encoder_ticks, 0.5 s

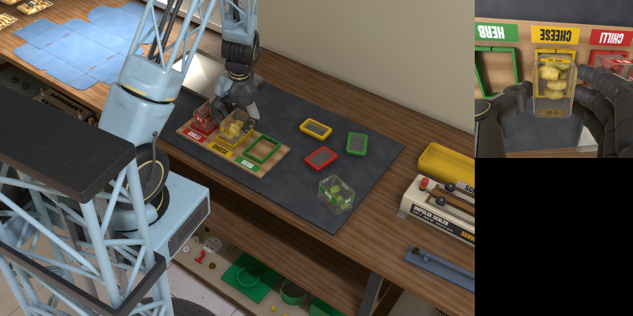R joints 11 33 17 129 -13 15 -68, 575 61 96, 8 10 -99, 10 99 11, 52, tips 0 -39 176, 30 37 178, 0 37 178, -30 36 178. Torso joints 488. Base. Camera -445 -563 1119, 61 37 -70, 52 -86 0
2172,2422,2240,3515,1896,2214,1275,52,0,-39,176,30,37,178,0,37,178,-30,36,178,488,0,0,2048

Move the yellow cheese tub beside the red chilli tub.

2074,2446,2171,3468,1874,2285,1332,37,0,-31,174,30,32,177,0,33,177,-30,32,177,488,0,0,2048
